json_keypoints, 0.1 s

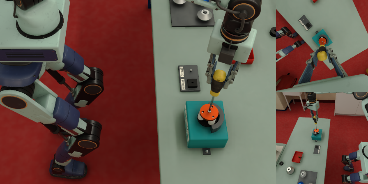R 557 -276 1052, -1 0 -100, 93 -36 -1, 31. Base. Camera 337 -857 1891, 1 54 -84, 100 0 1
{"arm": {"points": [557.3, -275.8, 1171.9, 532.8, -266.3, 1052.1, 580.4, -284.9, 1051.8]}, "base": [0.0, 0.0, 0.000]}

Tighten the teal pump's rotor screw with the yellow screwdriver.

{"arm": {"points": [558.1, -274.6, 1168.9, 543.1, -258.0, 1049.1, 569.8, -291.4, 1048.8]}, "base": [-0.1, 0.0, 0.000]}
